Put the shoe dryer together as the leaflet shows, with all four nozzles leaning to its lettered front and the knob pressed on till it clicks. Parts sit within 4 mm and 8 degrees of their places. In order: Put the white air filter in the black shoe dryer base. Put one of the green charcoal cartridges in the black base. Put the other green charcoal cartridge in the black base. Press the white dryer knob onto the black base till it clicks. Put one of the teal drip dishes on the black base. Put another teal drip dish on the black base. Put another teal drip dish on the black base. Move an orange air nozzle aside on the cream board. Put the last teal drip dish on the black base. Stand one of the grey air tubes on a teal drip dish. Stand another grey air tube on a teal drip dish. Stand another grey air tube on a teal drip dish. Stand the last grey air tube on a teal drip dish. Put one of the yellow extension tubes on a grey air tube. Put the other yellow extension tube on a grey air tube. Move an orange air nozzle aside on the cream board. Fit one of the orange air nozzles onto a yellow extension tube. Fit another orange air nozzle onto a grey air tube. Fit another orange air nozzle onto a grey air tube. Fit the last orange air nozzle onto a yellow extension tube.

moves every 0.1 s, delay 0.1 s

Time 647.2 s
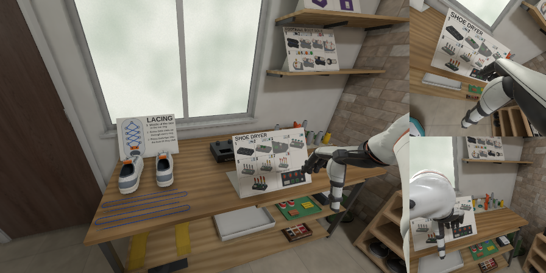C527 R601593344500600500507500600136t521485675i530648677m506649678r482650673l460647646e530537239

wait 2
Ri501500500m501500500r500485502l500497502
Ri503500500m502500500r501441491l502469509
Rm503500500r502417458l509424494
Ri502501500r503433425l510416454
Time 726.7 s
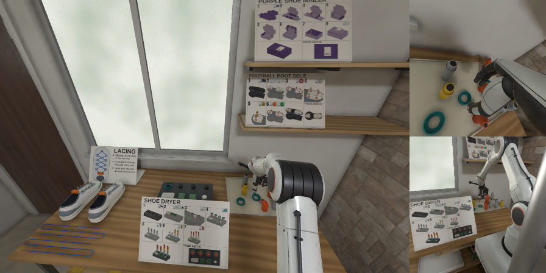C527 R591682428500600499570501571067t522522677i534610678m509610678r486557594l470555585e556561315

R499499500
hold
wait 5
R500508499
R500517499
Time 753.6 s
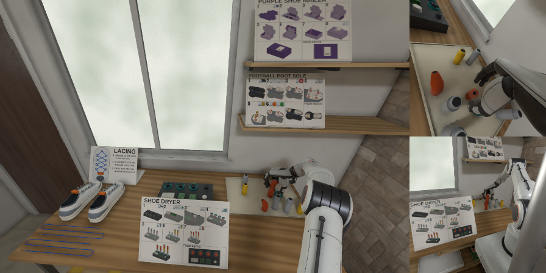C527 R615689428499600499444501583060t521526677i533608678m509608677r486557594l470555584e588590323

R500524507t500505499i500497500m500498500r500500499l500500499
R500517505t500498501i500499501m500500501r500500501l501500501
R499507502t500498500i500499500r500500501
hold
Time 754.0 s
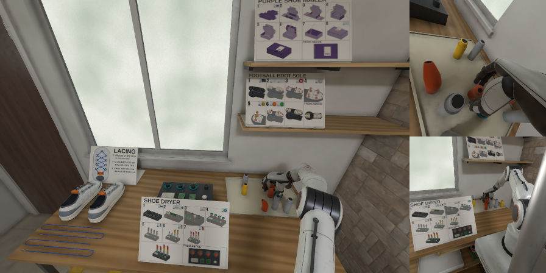C527 R615699431500600499444501583056t521529677i533606678m509606678r486557593l470556584e589597325

R499498500t500499500
hold
Rt500502500i500498500m500497500
R500499499t500505500i500495500m500495500
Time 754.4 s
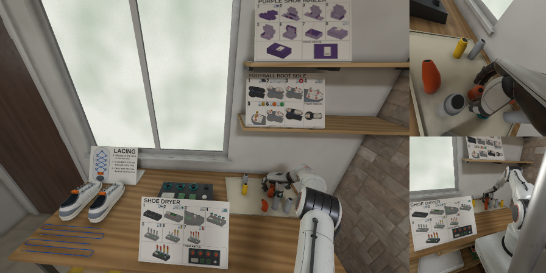C527 R615699432500600499444500583057t521527677i533605678m509606678r486557593l470556585e589597325

Rt500505500m500495500
Rt500504500i500495500m500495500
Rt500504500i500496500m500495500
Rt500504500i500496500m500495500
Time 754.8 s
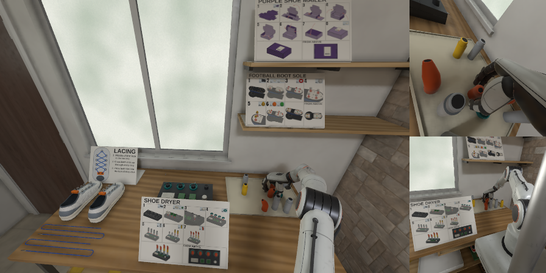C527 R615699431500600499444500583044t521533677i533599678m509598678r486557593l470556585e589597325

Rt500504500i500495500m500495500
Rt500504500i500496500m500495500
Rt500504500i500495500m500495500
Rt500504500i500495500m500495500
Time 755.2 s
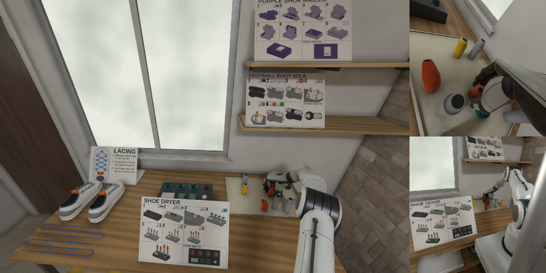C527 R615699431500600499444500583033t522538677i533593678m509592678r486557593l470556585e589597325

Rt500505500i500495500m500495500
Rt499500500i500495500m500500499
Rt500504499i500499500m500498499
Rt500510498i500497499m500495498r500500497l500500497
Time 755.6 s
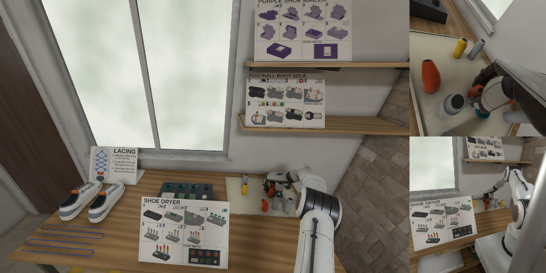C527 R615699432500600499444500583030t521538677i534589678m509590678r486557593l470556585e589597325

R499498499t501513497m500494498r500500496l501500496
R496491499t501511497i499496498r500500496
R491484500t501511497i499494498m500493498r500500496l501501496
R479485503t501511498r500500496
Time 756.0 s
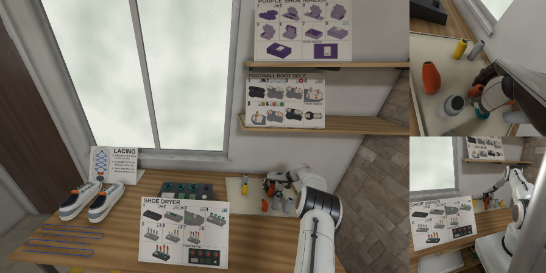C527 R614696432500600500444500583027t522541676i534589678m509590678r486557589l470556580e588594324

R467491505500499500500t501512498m499492498r500501496l501501497
R460496506m499493498r500501496l500501497
R461499505t500513496i499494498m500492497r500501496l500501497
R473504503t500515496i499493498r499501496l500501497
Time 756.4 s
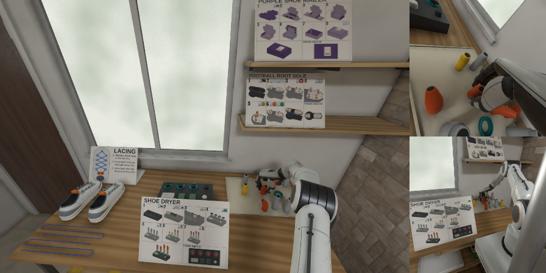C527 R599694434500600500443500582027t522541677i534589678m509589679r486558583l470558576e580587325

R486508501m500491496l500501497
R495505501r499502498
Rt500510498i499495499m499493498r500502498l500501498
Rm500494498
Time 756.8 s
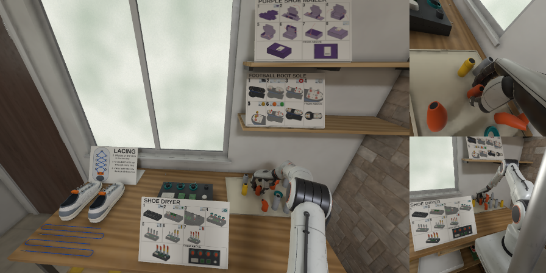C527 R595697435500600499443501582026t522541677i534589678m509589678r486559580l469559573e579587326

Rr500502499
hold
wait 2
R500499498
hold
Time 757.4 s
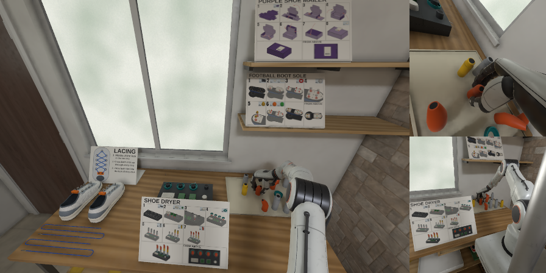C527 R595696435500600499443500582027t522541677i534589678m509589679r486561579l469559572e579587326

hold
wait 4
R500500499501500501500
R500501499504500501500
R500503499505500501500
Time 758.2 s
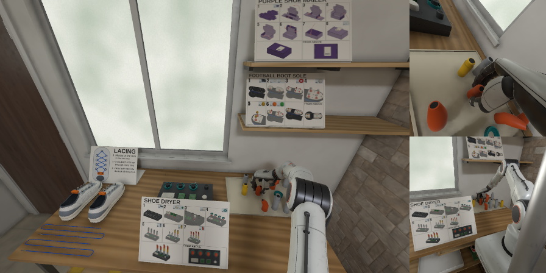C527 R595697435499600501443499582027t522541677i534589678m509589679r486561579l469559572e579587325

R500502499504500500500
R500503499503500500500
R500503499
hold
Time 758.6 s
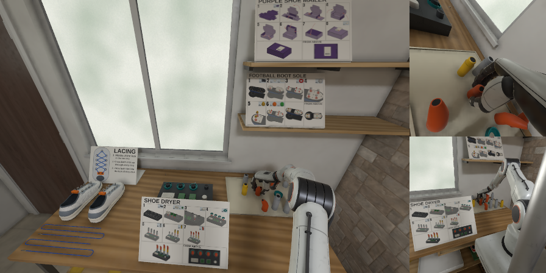C527 R595698435499600506443494582027t522541677i534589678m509589679r486561579l469559572e580586325

R499500499
hold
Rt501511497
hold
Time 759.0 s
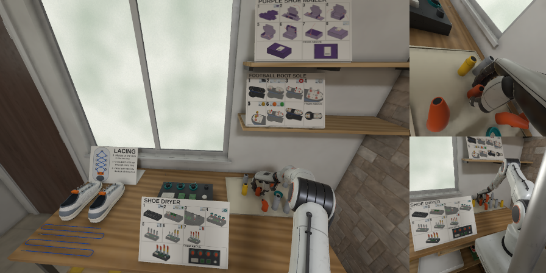C527 R595699435499600506443494582027t522541677i534589678m509589679r486561579l469559572e580586325

Rt501506499i499498500m500497499
Rt499500500i500499500m500499500
Rt499499500i500501500m500501500
Rt500498500i500502500m500502500
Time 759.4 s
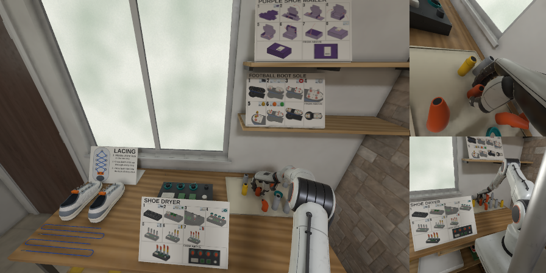C527 R595699435499600506443494582028t522540677i534589678m509590679r486561579l469559572e580586325

Rt500498500m500502500
Rt500498500i500503500m500503500
Rt500493500i500508500m500509500r500498505l501498505
Rt500488500i500513500m500514499l500498505
